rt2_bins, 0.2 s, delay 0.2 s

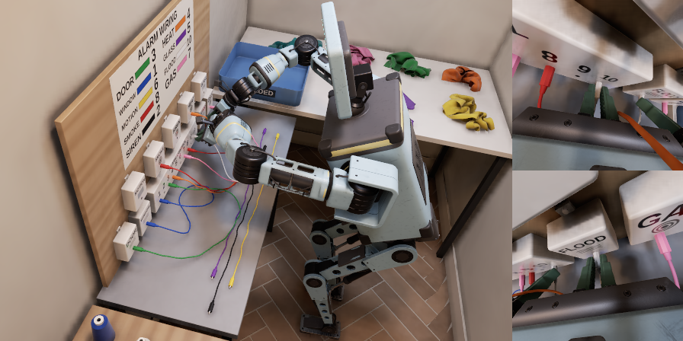R 676 -202 881, 64 18 -75, 0 -97 -24, 11. L 676 -87 874, 65 -26 -72, -1 -94 34, 11. Base. Camera 248 1186 1975, 10 -72 -69, -97 -22 9

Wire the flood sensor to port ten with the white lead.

0 127 127 127 128 128 128 202 128 128 129 128 127 128 202 128 128 128
